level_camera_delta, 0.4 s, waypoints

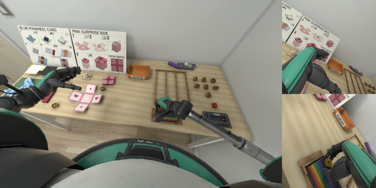R 117 572 258, 3 100 -1, -42 2 91, 29, tips 15 25 124, 23 68 126, 6 69 126, -11 43 56, -22 42 51. L -279 333 303, 88 34 33, 33 4 -94, 96, tips 15 12 123, 21 -106 124, 4 -106 125, -13 -107 122, -28 -104 102. Base. Camera 618, 0 84 55, 100 0 0

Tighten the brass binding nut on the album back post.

R503499502499406502501t500500500i500500500m500500500r501497506l501498505 L500500500 B500500500
